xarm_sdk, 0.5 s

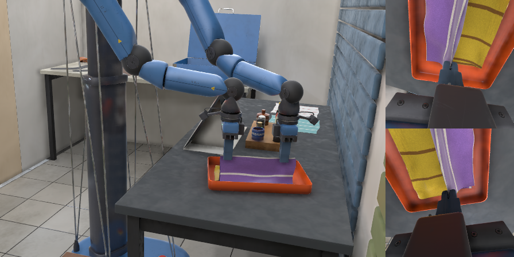R 465 98 89, 0 0 -100, 71 -70 0, 2. L 596 231 89, 0 0 -100, -71 70 0, 2. Base. Camera 1295 -878 568, -68 67 -29, 69 72 4
right.set_servo_cartesian([465.1, 98.2, 89.5, -180.0, 0.4, 45.4])
right.set_gripper_position(22)
left.set_servo_cartesian([595.9, 231.2, 88.8, -180.0, 0.0, -134.7])
left.set_gripper_position(21)
base.move(0.0, 0.0, 0.0)

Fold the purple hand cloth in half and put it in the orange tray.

right.set_servo_cartesian([447.7, 115.7, 68.3, -179.9, 0.3, 45.4])
right.set_gripper_position(10)
left.set_servo_cartesian([578.6, 249.0, 66.6, -180.0, 0.0, -134.7])
left.set_gripper_position(9)
base.move(0.0, 0.1, 0.0)
